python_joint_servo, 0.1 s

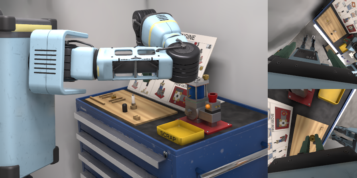R joints 85 72 -59 119 -86 106 -41, 366 -365 153, 1 1 -100, -100 4 -1, 18. L joints 163 -2 -117 58 -25 105 -126, 361 -10 478, 0 0 -100, 0 -100 0, 110. Torso joints 507. Base. Camera -997 -889 558, 88 37 -29, 37 -93 -6
right.servo_j([1.482, 1.259, -1.029, 2.085, -1.500, 1.846, -0.715])
right.gripper.move(0.018)
left.servo_j([2.837, -0.031, -2.035, 1.018, -0.434, 1.841, -2.205])
left.gripper.move(0.110)
torso.move(0.507)
base.move(0.000, 0.000, 0.000)

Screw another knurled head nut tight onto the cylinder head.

right.servo_j([1.492, 1.348, -0.986, 2.030, -1.472, 1.886, -1.176])
right.gripper.move(0.009)
